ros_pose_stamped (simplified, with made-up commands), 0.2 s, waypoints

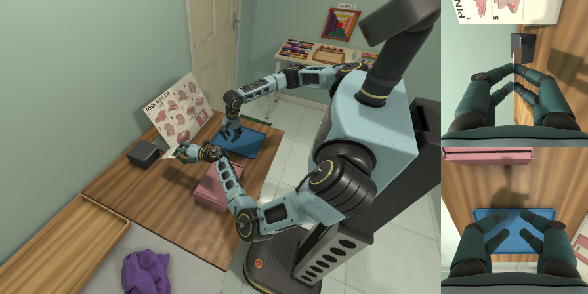R 474 -165 892, 0 0 -100, 100 1 0, 18, tips 19 -17 131, 19 17 131, -19 17 131, -19 -17 131. L 629 63 927, 93 0 -37, -37 0 -93, 0, tips 18 4 129, 19 -6 130, -19 -6 130, -19 4 130. Base. Camera 182 558 1636, 30 -62 -72, -90 -44 0
right_pose: {position: {x: 0.4735, y: -0.1653, z: 0.8919}, orientation: {x: 0.704, y: 0.710, z: 0.001, w: 0.001}}
right_gripper: {position: 0.0176}
right_thumb: {thumb_x: 0.0187, thumb_y: -0.0171, thumb_z: 0.1308}
right_index: {index_x: 0.0186, index_y: 0.0168, index_z: 0.1311}
right_middle: {middle_x: -0.0186, middle_y: 0.0166, middle_z: 0.1311}
right_ring: {ring_x: -0.0186, ring_y: -0.0167, ring_z: 0.1311}
left_pose: {position: {x: 0.6295, y: 0.0634, z: 0.9272}, orientation: {x: -0.584, y: 0.586, z: -0.398, w: 0.397}}
left_gripper: {position: 0.0000}
left_thumb: {thumb_x: 0.0183, thumb_y: 0.0035, thumb_z: 0.1294}
left_index: {index_x: 0.0186, index_y: -0.0062, index_z: 0.1300}
left_middle: {middle_x: -0.0186, middle_y: -0.0060, middle_z: 0.1304}
left_ring: {ring_x: -0.0186, ring_y: 0.0038, ring_z: 0.1297}
base: {forward: 0.0000, left: 0.0000, turn_left: 0.000}

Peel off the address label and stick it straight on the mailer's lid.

right_pose: {position: {x: 0.4780, y: -0.1653, z: 0.8899}, orientation: {x: 0.705, y: 0.709, z: 0.002, w: -0.001}}
right_gripper: {position: 0.0173}
right_thumb: {thumb_x: 0.0187, thumb_y: -0.0170, thumb_z: 0.1312}
right_index: {index_x: 0.0186, index_y: 0.0171, index_z: 0.1312}
right_middle: {middle_x: -0.0186, middle_y: 0.0169, middle_z: 0.1315}
right_ring: {ring_x: -0.0186, ring_y: -0.0172, ring_z: 0.1315}
left_pose: {position: {x: 0.6339, y: 0.0634, z: 0.9232}, orientation: {x: -0.587, y: 0.588, z: -0.395, w: 0.393}}
left_gripper: {position: 0.0006}
left_thumb: {thumb_x: 0.0184, thumb_y: -0.0192, thumb_z: 0.1141}
left_index: {index_x: 0.0186, index_y: 0.0302, index_z: 0.1011}
left_middle: {middle_x: -0.0186, middle_y: 0.0313, middle_z: 0.0997}
left_ring: {ring_x: -0.0186, ring_y: -0.0302, ring_z: 0.1027}
base: {forward: -0.0254, left: -0.0003, turn_left: 0.000}
